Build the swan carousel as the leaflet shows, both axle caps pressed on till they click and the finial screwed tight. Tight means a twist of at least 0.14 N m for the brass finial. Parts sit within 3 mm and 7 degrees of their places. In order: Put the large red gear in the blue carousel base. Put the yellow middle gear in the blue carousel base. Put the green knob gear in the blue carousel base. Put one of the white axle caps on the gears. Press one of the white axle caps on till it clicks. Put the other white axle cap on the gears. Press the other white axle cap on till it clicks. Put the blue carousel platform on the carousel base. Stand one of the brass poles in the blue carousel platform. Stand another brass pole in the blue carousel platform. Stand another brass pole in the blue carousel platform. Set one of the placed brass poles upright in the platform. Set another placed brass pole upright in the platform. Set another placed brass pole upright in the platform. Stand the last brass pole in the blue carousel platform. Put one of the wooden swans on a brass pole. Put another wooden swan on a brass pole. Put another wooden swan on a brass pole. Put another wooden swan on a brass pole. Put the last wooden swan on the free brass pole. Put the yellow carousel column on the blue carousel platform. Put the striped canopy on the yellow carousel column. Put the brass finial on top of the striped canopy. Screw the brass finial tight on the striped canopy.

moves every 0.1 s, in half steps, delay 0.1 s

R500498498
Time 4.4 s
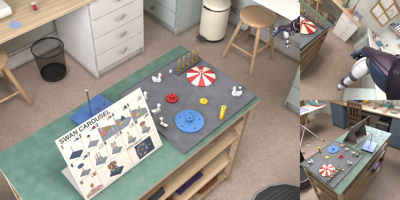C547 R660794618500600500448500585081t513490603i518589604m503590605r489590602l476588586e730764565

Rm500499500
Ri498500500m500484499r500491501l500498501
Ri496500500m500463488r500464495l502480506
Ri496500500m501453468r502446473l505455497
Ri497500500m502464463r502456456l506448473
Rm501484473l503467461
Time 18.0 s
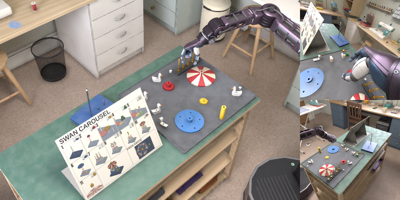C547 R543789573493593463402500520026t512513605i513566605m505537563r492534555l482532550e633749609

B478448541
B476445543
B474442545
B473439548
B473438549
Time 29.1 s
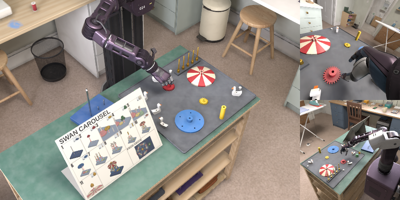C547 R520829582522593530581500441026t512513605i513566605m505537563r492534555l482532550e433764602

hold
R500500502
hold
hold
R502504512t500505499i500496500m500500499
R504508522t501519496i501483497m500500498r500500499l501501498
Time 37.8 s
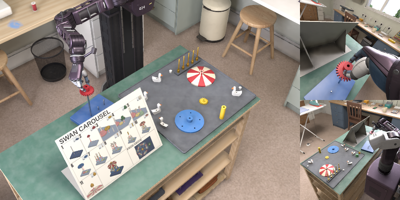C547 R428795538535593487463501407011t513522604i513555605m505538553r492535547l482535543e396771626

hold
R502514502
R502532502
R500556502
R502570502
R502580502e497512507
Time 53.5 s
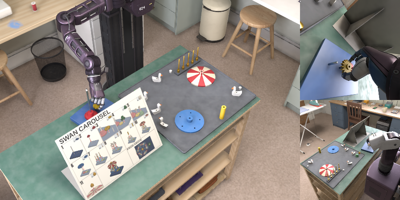C547 R436834548477597487548500412023t513515605i513564605m505537553r492536547l481535543e396771625

hold
hold
R503500504498498498500
R503504506
R503506506
R502506502
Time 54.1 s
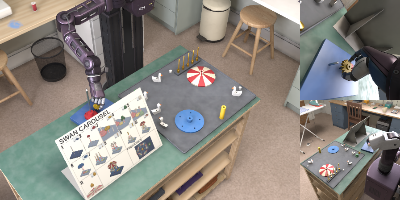C547 R436834548478597486549499413023t513515605i513564605m505537553r492536547l481535543e396771625

R502508502
R500508502
R500506502500498500500
hold
hold
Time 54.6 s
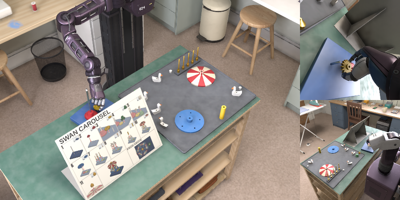C547 R436836548478597486550499413023t513515605i513564605m505537553r492536547l481535543e396771625

hold
R502508502
R502516502
R502518502
R502514502
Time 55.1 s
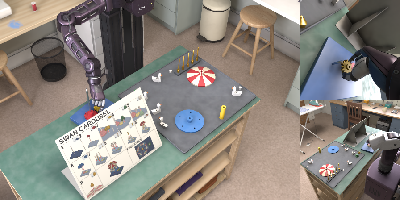C547 R436838548478597486550499413023t513515605i513564605m505537553r492536547l481535543e397771625

R502508502
hold
hold
hold
R502504502
R502506502
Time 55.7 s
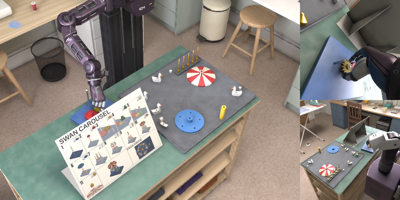C547 R436840548478597486550499413023t512515605i513564605m505537553r492536547l481535543e397771624

hold
R502502500
Rt502510499
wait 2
R502500502t501505499i500496499
R502498502t500500499i500500501
Rt500498500i500502500
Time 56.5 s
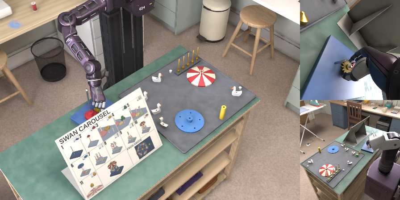C547 R436841548478597486550499413023t512515605i513564605m505537553r492536547l481535543e398771624

Rt500496500i500504500
Rt500496500i500504499
Ri500503500
Rm500499503r500498502l501498502
R500488502t500505500i500496500m500499509r500497508l501498507
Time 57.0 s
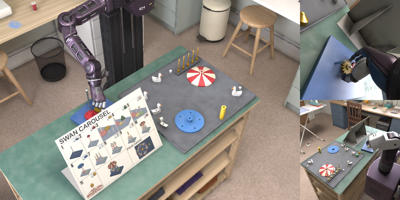C547 R436841548478597486550499413030t512510604i513569605m505537553r492536547l481535543e398771624

R500470502t501510499i501491499m500499506r500498506l501498505
R512456510502502500500t500503500i500498500m500500506r500499506l500499505
R531450525504504497500t500499500i500501500r500500502l500500502
R555456541505506493500
R574466555506508491500
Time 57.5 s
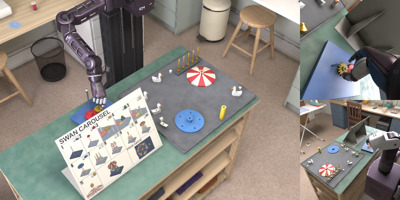C547 R439834550479597487549499413023t512515604i513565605m505536562r492533555l482533550e396771626

R585476563508510488500
R594482566509512484500
R596486563509512482500
R599488562509512482500
R599492561507512484500
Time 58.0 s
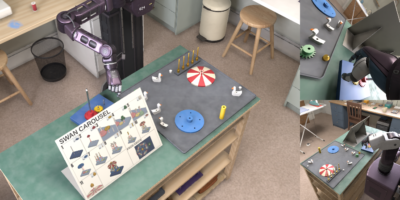C547 R460827565490599495541499409025t512513604i513566605m505536562r492534555l482533550e398770623

R600500554508510486500
R581514540506506489500
R551532523503504493500
R524532510
R509518504
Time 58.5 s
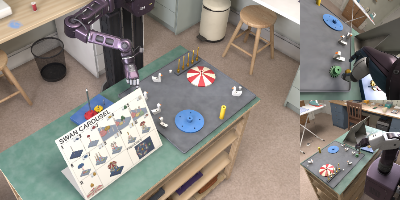C547 R480829576500600500534500406025t512513604i513566605m505536563r492534555l482533550e408770615

R502506502
hold
hold
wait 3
R498498500
hold
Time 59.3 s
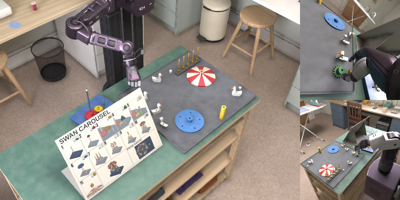C547 R481832576500600500533500406025t512513604i513566605m505536563r492534555l482533550e409771614

R500498502
hold
hold
R500522502t500503500i500497500e505498493
R501542504t501507499i501493499m500500498r500500499l500500499
R502544502t500502500i500498500m500501500r499500500l501500500
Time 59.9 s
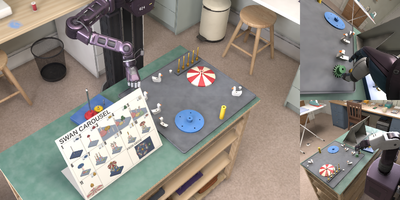C547 R481835576500600500533500406024t512514604i513565605m505536562r492534555l482533550e409771614

R502536502t500506499i500494499m500500499r500500499l500500499
R500524502t500501500i500499500m500500501r500500501l500500501
R500516502t500499501i500501501
Rt500497501
R502502502
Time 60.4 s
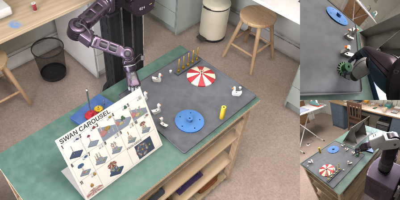C547 R481842576500600500533500406019t513518604i513561605m505536562r492533556l482533550e411772612

hold
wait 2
Rt500506500i500493499
hold
hold
Rt500505500i500496500
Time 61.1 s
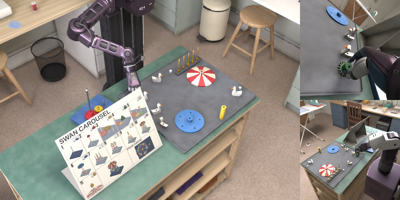C547 R481842576500600500533500406013t513521605i513557605m505536562r492534556l482533550e412772612

Rt500502500i500496500
Rt500502499i500498499l500500499
Rt501507498i501494498m500500498r500500498l500500498
Rt501509498i501493498m500500497l501500498
R500496502i501492498r500500497l501500498
R500490502m500500497l501500498
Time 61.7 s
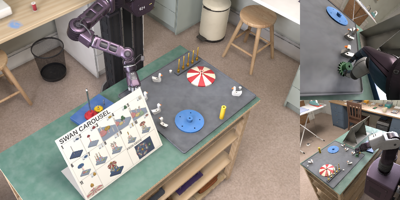C547 R481842576500600500533500406010t513523604i513556605m505537560r492533554l482533549e412772612

R500478502m500500497r500500498
R502466502r500500498l500500498
R502468502m500500497r500500498l500500498
R500482502
Rt500508498m500500498r500500498l500500498
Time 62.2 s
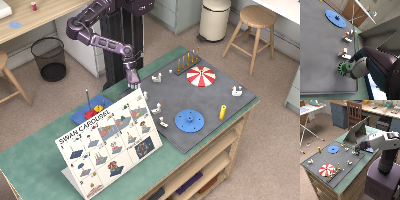C547 R481836577500600500533500406010t513523604i513556605m506537556r492533551l482533546e410771613

R500498502m500500498r500500498
hold
R498496500
R485482497500498500500t501508498m500501499r500501499l500501499
R466466492500496500500
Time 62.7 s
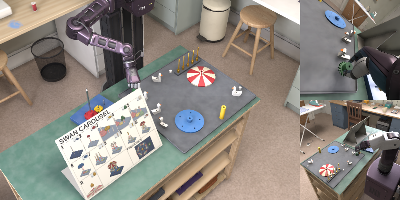C547 R481835576500600500534500406010t512523604i513556605m506537554r492533549l482533544e410771613

R443454480500492500500
R426450465502490500500
R413452451502488500500r499501499l500501499
R411460448500486500500
R408470444498486502500
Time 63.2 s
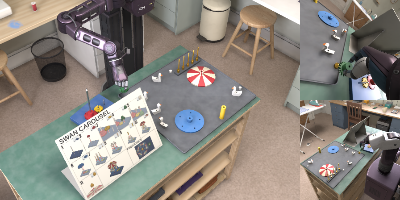C547 R464825568501600501541501409011t512523604i513556605m506538553r492535548l482535543e398770623

R410482446498488502500e479508528
R417496451500490500500r500501500e485508519
R429508459500492500500e494508509
R454520474500494502500
R479526488
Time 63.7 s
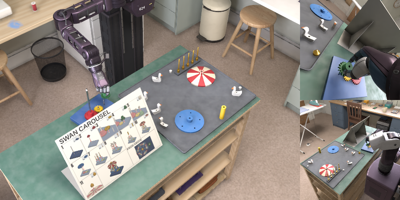C547 R444823556501600501549501413011t512523604i513556605m506538553r491536547l482535542e393771630

R495520497
hold
hold
hold
hold
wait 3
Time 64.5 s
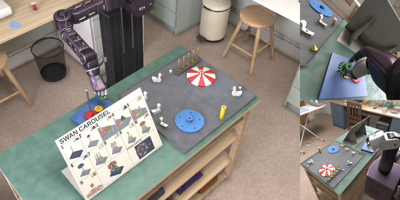C547 R442826555500600501550501413011t512523604i513556605m506538553r491536547l482535542e393772629

R503502504500500498500
R505504505500502498500
R503506506500502498500
R503506504
R500508502
R502508502
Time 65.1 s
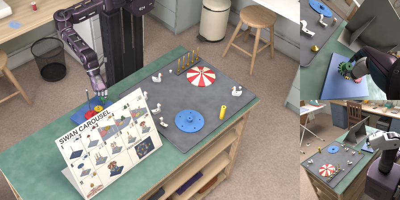C547 R442827556501600501549500413011t512523604i513556605m506538553r491536547l482535542e393772630

R502506502
hold
hold
R500496500
R500490500
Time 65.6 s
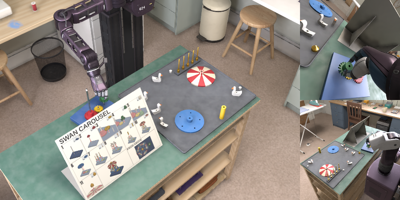C547 R443828556501600501549500413011t513523604i513555605m506538553r491536547l482535542e393772629

R500488500
R502490502
hold
hold
hold
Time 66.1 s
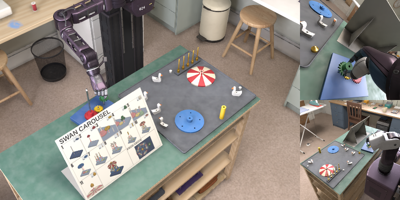C547 R443826556501600501549500413011t513523604i513556605m506538553r491536547l482535542e393772630

R500504500
R498508500500498500500
R500512502
R502510502
R502506502
hold
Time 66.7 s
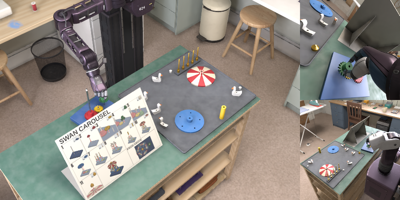C547 R442828556501600501550500413011t513523604i513556605m506538553r491536547l482535542e393772629

hold
hold
R502510502
R502524502
R502530502
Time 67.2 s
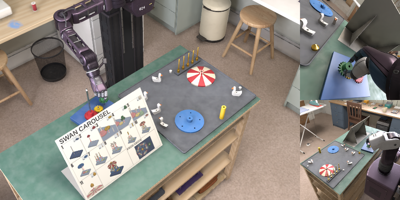C547 R442829556501600501550500413011t513523604i513556605m506538553r491536547l482535542e393771629

R500530502
R502524502
R502516502
R502508500
hold
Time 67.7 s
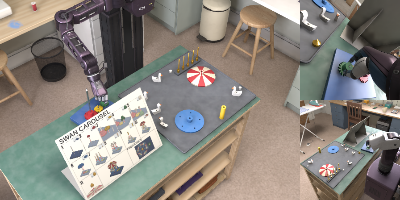C547 R442836556501600501550500413011t513523604i513555605m506538553r491536547l482535542e394771628

hold
hold
R502502502
R502506502
hold
hold
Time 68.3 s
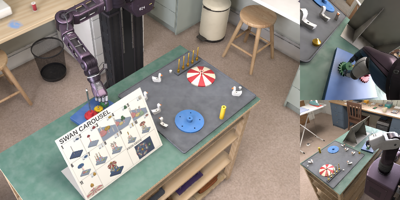C547 R442837556501600501550500413011t513523604i513555605m506538553r491536547l482535542e394771628

hold
Rt500504499i500496499
R502496502t500499500i500499500
Rt500498500i500502500
Rt500496500i500504500
Rt500494500i500507500m500499502r500500501l500500501
Ri500505500m500500505r500499504l500498504
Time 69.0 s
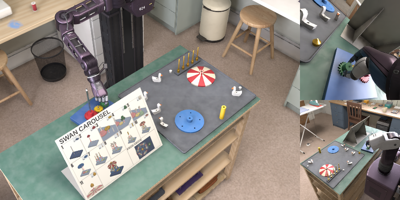C547 R442837556501600501550500413014t512521604i513557605m506538553r491536547l482535542e394771628

Rm500500505r500499503l500499503
R500494502t500501500i500499500m500500505r500499505l501499505
R500482502m500500504r500499504
R500468502m500499504r500499504l501499503
R502458502r500500502l500499502
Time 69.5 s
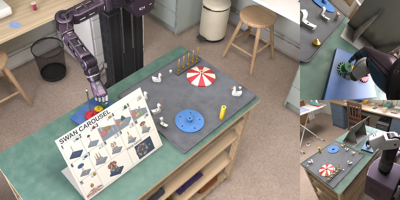C547 R442836556501600501550500413020t512517604i513561605m506537560r492534553l482533548e394771628

R502450502l500500501
R502446502r500500501l500500501
R502454502
R502474502
hold
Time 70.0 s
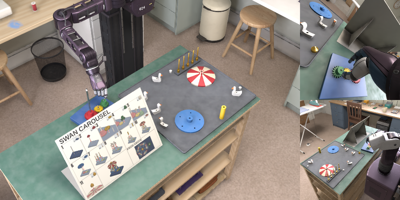C547 R442824556501600501550500413018t512518604i513561605m506536562r492534555l482533550e392771630

hold
hold
R500498502
R500494502e502500500
R502490500e500494500
Re502498500
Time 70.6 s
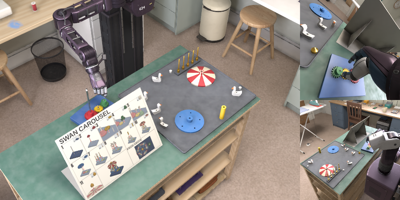C547 R442822556501600501550500413018t512518604i513561605m506536562r492534556l482533550e392771630

R502498502
hold
hold
hold
B500501501
B501504509
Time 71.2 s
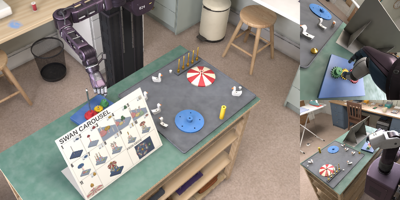C547 R442822556501600501550500413018t512518604i513561605m506536562r492534556l482533550e392771630

B502510524
B503517540
B503523553
B503527562
B504529568
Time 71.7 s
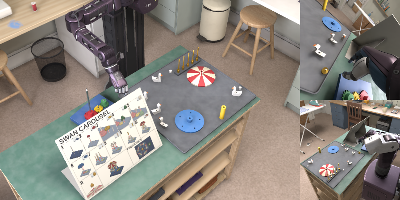C547 R471822558501600501561500421018t512518604i513561605m506536562r492534556l482533550e408771626

B504530570
B504529568
B504526562
B503523553
B502517539
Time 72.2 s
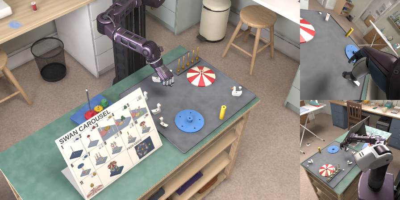C547 R523822572501600501579500438018t512518604i513561605m506536562r492534556l482533550e445771622

B501510523
hold
hold
hold
hold
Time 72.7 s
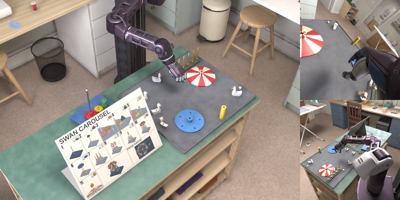C547 R533822577501600501582500443018t512518604i513561605m506536562r492534556l482533550e457771623

hold
hold
hold
R524496508
R549492513500502500500
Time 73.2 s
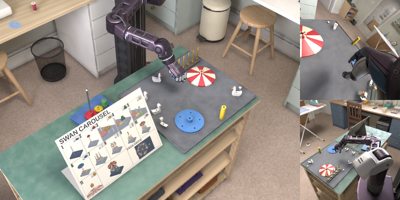C547 R533822577501600501582500443018t512518604i513561605m506536562r492534556l482533550e456771623

R581494517
R599498516500504500500
R609502516498506500500
R612504513498506500500
R610504514498506500500
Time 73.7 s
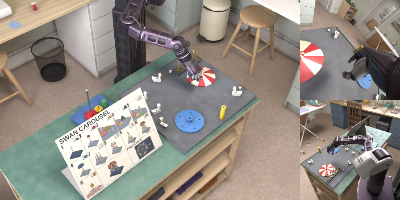C547 R555822581500600501580500440018t512518604i513561605m506536562r492534556l482533550e471768617

R610506514498506500500
R609508514498508500500e607492496
R609512514498508500500e610494501
R610512514498508498500e612498509
R609514514500506498500e611506517
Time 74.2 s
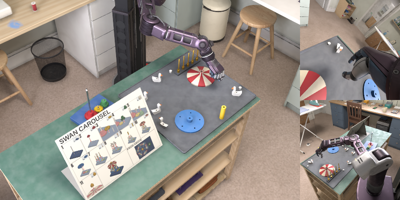C547 R583824583500600501576501435018t512518604i513561605m506536562r492534556l482533550e498766614

R607516516500506500500e615510527
R605520517498506500500
R601524517
R591530517498504498500
R561536513
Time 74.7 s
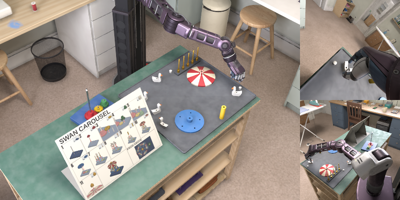C547 R609829587499600501573501432018t512518604i513561605m506536562r492534556l482533550e527769622

R530538509
R509526502
hold
hold
hold
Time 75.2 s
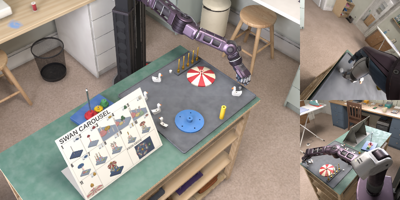C547 R616836588500600500573500431018t512518604i513561605m506536562r492534556l482533550e538775629

hold
hold
R496496503
hold
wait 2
R498520500t500504500i500496500
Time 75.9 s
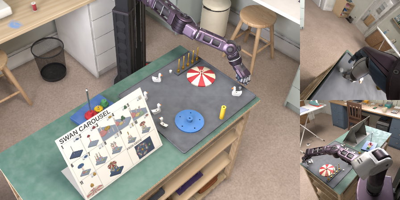C547 R615836588500600500573500431018t512518604i513561605m506536562r492534556l482533550e537775629

R498540502
R498544502t500503500i500499500
R499534504t501507499i501494499m500500498r500500498l500500499
R498522502t500502500i500499500m500501500r500500499l501500500
R498516502t500505499i500494499m500500499r500500499l500500499
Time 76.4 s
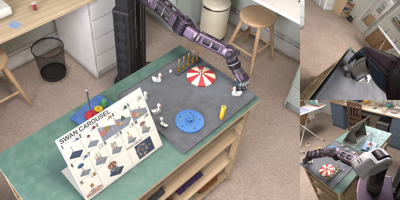C547 R615843588500600500573500431012t513522604i513558605m506536562r492534555l482533550e539780631

Rt499497501i499502501m500500501r500500501l500500501
hold
hold
hold
Rt500507500i500494500
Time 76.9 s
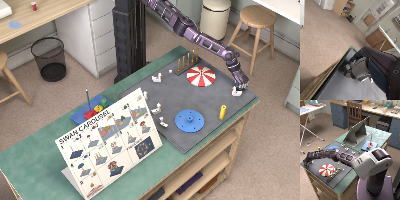C547 R615846588500600500573500431012t512522605i512557606m506536562r492534555l482533550e540782632

hold
Ri501494500
Rt500506500i501494500
Rt501504499i501495499l500500499
Rt501507497i501493497m500500498r500500498l500500498
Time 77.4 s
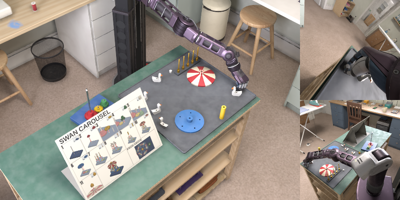C547 R615845588500600500573500431004t512528605i513552606m506536562r492534555l482533550e540782632

Ri501493497m500500497l501500498
R499492504t500510498i501491498r500500497l501500498
R499484504m500500497l501500498
R498470502m500500497r500500498l500500498
R498462502
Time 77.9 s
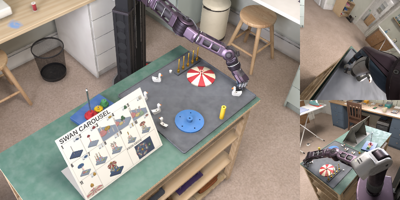C547 R615844588500600500573500431002t512529605i513551606m506536558r492534552l483533547e539781632

R498472502
R498488502t501509497m500501499r500501498l500501499
hold
hold
hold
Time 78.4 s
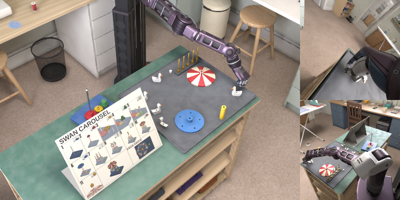C547 R615840588500600500573500431003t512529605i513551606m506537556r492534550l482534546e538778630

R481480506500502500500
R459464510
R425456510500506500500
R400460511500510500500
R383468508500514500500
